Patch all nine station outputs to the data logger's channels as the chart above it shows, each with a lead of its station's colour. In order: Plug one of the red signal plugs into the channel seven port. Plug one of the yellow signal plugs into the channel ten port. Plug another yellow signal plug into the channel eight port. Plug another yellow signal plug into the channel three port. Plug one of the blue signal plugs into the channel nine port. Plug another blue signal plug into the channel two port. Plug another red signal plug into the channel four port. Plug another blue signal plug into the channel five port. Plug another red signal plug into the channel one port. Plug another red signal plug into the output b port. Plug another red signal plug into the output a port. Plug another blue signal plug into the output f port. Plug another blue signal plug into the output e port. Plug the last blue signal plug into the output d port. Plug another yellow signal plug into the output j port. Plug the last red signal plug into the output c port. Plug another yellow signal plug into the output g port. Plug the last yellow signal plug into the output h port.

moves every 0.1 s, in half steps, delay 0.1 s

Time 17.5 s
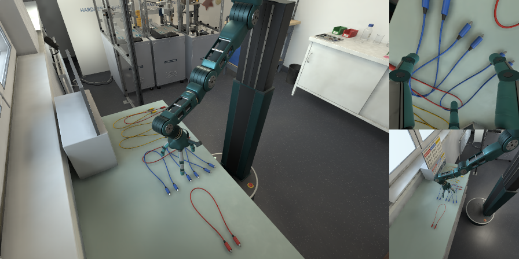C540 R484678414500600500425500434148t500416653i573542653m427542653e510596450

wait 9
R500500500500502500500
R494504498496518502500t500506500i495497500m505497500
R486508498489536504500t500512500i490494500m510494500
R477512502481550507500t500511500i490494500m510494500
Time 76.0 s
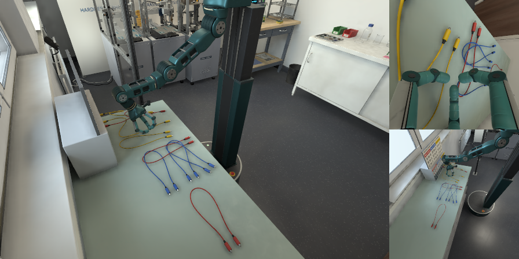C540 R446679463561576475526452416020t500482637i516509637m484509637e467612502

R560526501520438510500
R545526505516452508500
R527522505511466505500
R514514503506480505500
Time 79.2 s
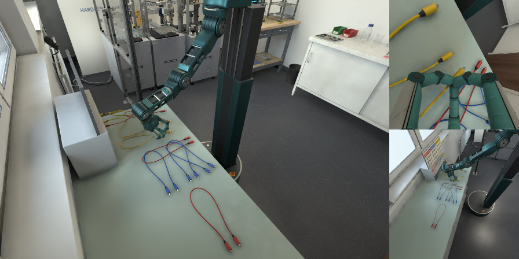C540 R461683465559579516564466431001t500490637i505503633m491505637e480617492

R437472466482584495500t500511492
R439482465482586495500t500510493i492495494m513492489
R441490466483588494500i491495493m514492488
R443496467484590492500t500512492i490494492m516491487
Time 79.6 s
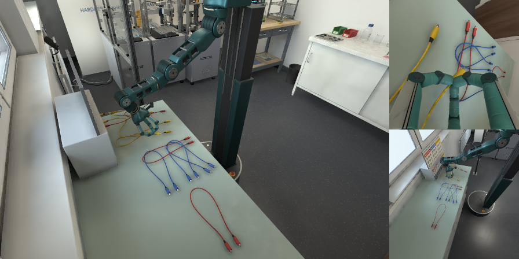C540 R448677456557576468512454412001t500490637i505503633m491505637e467609499

R444496469486590493500t500513490i488493490m517490485
R445494476490588493500t500514489m518490484
R450492484494588490500i487493489
R455488491496588489500
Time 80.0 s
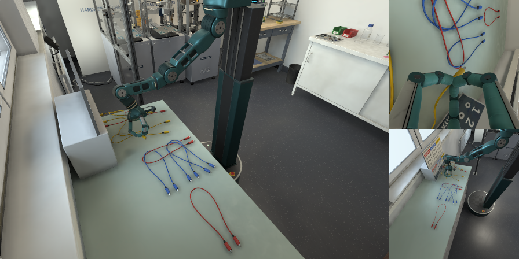C540 R435676448526568432453447429001t500490637i505503634m491505637e467619510

R464488500502586487500
R470490507503586486500
R469496509504586484500t500513491i489494491m516491486
R465502507505586480500t500513490i488493490m517490485
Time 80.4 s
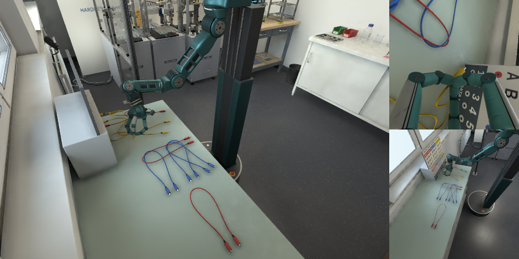C540 R425673447484568429416453474001t500490637i505503634m491505637e476632517

R455514500505584480500t500510493i492495494m514492489
R448526492505578485500
R449530485503568490500t500511492i491495493m515492488
R457528483498554495500t500513491i489494491m516491486
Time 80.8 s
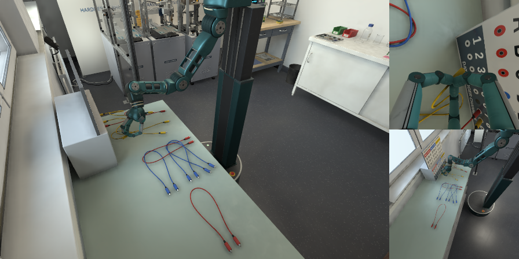C540 R415676448455575452411465529001t500490637i505503634m491505638e480634516

R470522485498536499500t500514489i488493489m518490484
R482512491498522499500i487492489m518489483
R493506496500510500500
Rt500513490i488493490m517490485
